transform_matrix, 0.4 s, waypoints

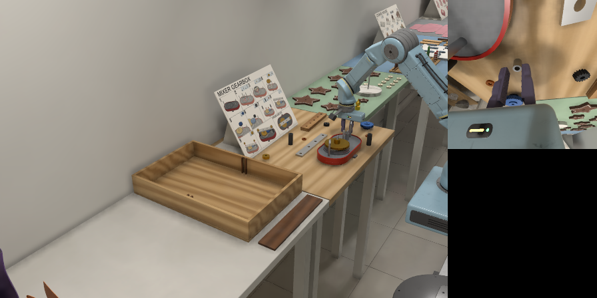R 560 -119 881, -1 0 -100, 100 1 -1, 22. Base. Camera -121 1568 1702, 56 -70 -46, -79 -61 -4
matrix: -0.011 1.000 -0.006 0.560 1.000 0.011 0.003 -0.119 0.003 -0.006 -1.000 0.881; gripper: 0.022
base: 0.000 0.000 0.000

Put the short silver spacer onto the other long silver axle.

matrix: -0.016 1.000 -0.002 0.559 1.000 0.016 -0.008 -0.119 -0.008 -0.002 -1.000 0.870; gripper: 0.006
